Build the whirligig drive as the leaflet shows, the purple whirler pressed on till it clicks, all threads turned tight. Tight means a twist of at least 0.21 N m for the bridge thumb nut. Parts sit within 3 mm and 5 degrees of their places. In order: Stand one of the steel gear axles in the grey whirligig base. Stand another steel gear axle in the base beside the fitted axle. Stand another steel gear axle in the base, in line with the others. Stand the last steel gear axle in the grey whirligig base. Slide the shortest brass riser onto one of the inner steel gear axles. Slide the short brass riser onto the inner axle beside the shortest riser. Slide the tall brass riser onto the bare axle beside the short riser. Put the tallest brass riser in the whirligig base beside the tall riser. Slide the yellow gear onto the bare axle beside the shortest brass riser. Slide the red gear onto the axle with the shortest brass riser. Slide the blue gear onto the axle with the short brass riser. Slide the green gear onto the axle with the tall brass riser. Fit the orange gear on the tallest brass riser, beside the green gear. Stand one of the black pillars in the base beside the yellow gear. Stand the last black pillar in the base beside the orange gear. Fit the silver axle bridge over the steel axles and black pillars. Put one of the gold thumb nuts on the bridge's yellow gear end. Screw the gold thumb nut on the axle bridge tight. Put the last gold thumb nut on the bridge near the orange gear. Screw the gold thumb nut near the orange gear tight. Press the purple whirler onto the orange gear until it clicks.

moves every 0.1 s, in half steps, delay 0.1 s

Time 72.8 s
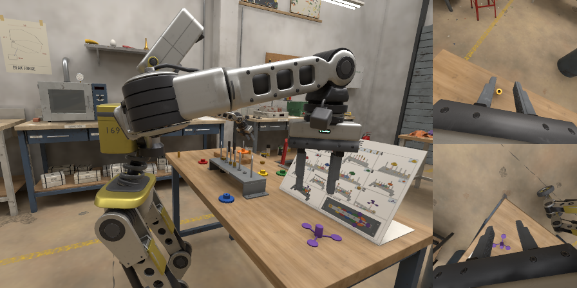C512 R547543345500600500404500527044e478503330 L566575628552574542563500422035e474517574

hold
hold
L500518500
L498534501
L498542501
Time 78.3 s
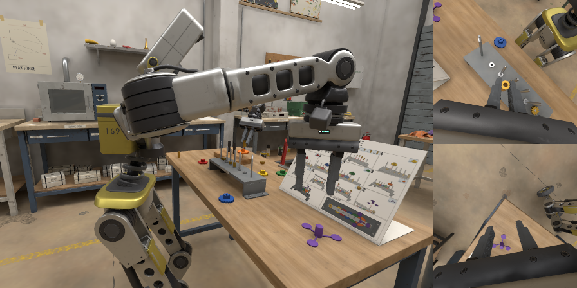C512 R547543345500600500404500527044e478504329 L535554501463577449415495553014e491511563

L492496484
L498500494497502499500
L500500500
L501500502500500500500
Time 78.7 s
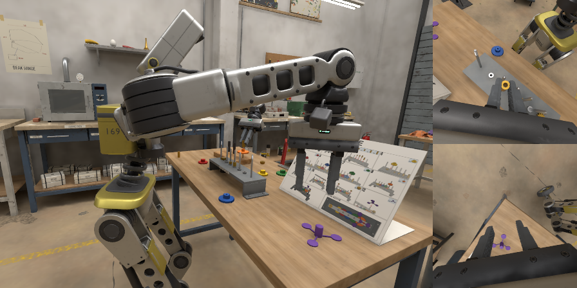C512 R547543345500600500404500527044e478504330 L533553497461574446419500558014e491513562

L499500498
L491502486
L482506474
L480512473
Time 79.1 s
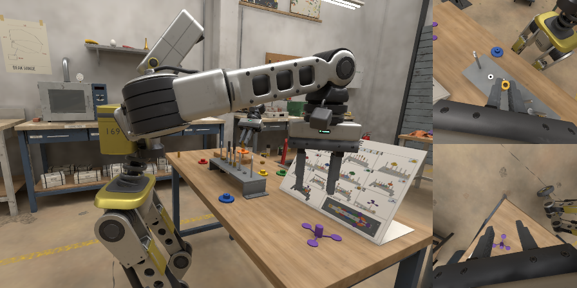C512 R547543345500600500404500527044e478504330 L532553496461574446419500558014e491513562

L484518478
L491522488
L496522495
L499520498
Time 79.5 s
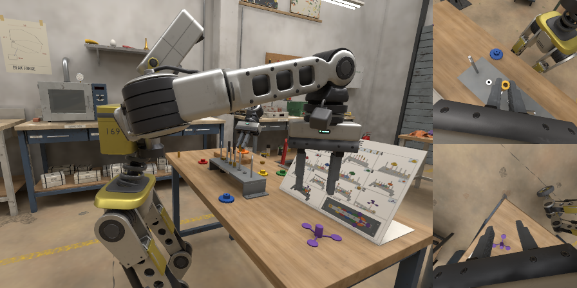C512 R547543345500600500404500527044e478504330 L529557491461574446419500558014e491514563

L500518500
hold
hold
L500500500
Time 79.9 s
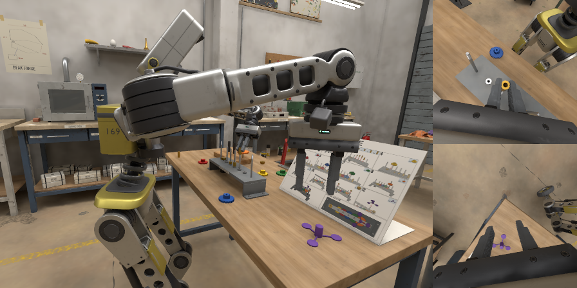C512 R547543345500600500404500527044e478504330 L529561491461574446419500558014e491516563

hold
L500502500
L500512500
L500526500
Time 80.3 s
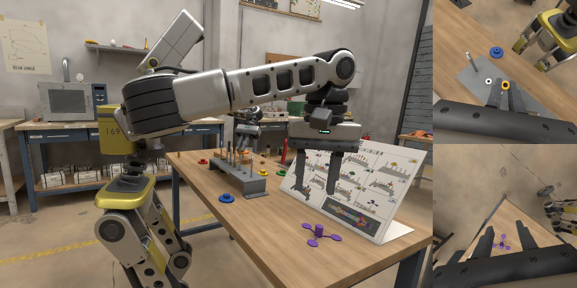C512 R547543345500600500404500527044e478504330 L529561491461574446419500558014e491516563

L500544500
L501556502e503518497
L500556500e503512497
L500548500e501516497
